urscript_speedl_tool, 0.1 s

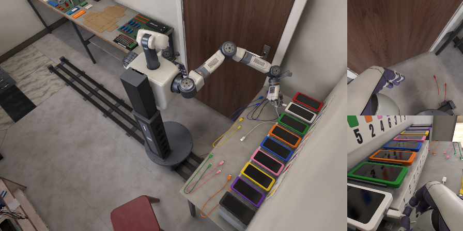R 559 1196 801, 51 75 -41, -62 0 -78, 0, tips 18 39 105, 19 51 106, 6 45 63, -10 43 56, -22 42 51. L -78 1320 1237, 6 74 -67, -68 -46 -57, 96, tips 15 12 123, 21 -106 124, 4 -106 125, -13 -107 122, -28 -104 102. Base. Camera 2104, -9 84 54, 99 10 0

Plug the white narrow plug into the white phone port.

speedl(in_tool([0.000, 0.000, 0.000, -0.11, -0.30, 0.04]), a=5) # right
rq_move(255) # right
set_thumb([0.000, 0.000, 0.000]) # right
set_index([0.000, 0.000, 0.000]) # right
set_middle([0.000, 0.000, 0.000]) # right
set_ring([0.000, 0.000, 0.000]) # right
set_little([0.000, 0.000, 0.000]) # right
speedl(in_tool([0.000, 0.000, 0.000, 0.00, 0.00, 0.00]), a=5) # left
rq_move(0) # left
set_thumb([0.000, 0.000, 0.000]) # left
set_index([0.000, 0.000, 0.000]) # left
set_middle([0.000, 0.000, 0.000]) # left
set_ring([0.000, 0.000, 0.000]) # left
set_little([0.000, 0.000, 0.000]) # left
set_base([0.000, 0.000, 0.00])
